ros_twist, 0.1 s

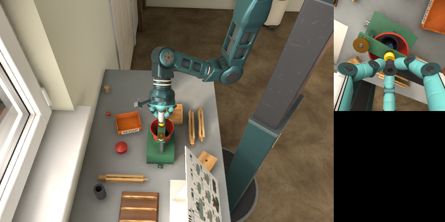R 206 264 228, 2 -2 -100, 60 -80 2, 17, tips 0 -15 151, 15 9 151, -15 9 152. Base. Camera -189 758 1042, 38 -50 -78, -78 -63 3

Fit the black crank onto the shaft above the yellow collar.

twist: {linear: {x: -0.005, y: -0.007, z: -0.022}, angular: {x: 0.00, y: 0.00, z: 0.00}}
gripper: {position: 0.002}
thumb: {thumb_x: 0.000, thumb_y: 0.000, thumb_z: 0.000}
index: {index_x: 0.000, index_y: 0.000, index_z: 0.000}
middle: {middle_x: 0.001, middle_y: 0.009, middle_z: -0.001}
cmd_vel: {linear: {x: 0.000, y: 0.000}, angular: {z: 0.00}}
